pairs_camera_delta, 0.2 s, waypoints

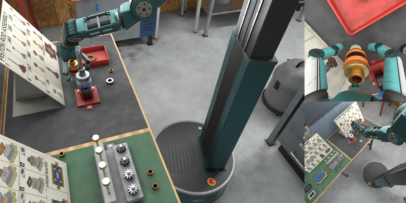R -339 -126 1098, -3 69 73, 76 49 -43, 73, tips 0 -44 153, 39 23 153, -39 22 152. Camera 1609, 4 -68 -73

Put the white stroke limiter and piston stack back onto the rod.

position x=+0 y=+5 z=+6 rotation rx=+0.0 ry=-0.1 rz=+0.2 grip=+1 thumb thumb_x=+0 thumb_y=+0 thumb_z=+0 index index_x=+0 index_y=+0 index_z=+0 middle middle_x=+0 middle_y=+0 middle_z=+0
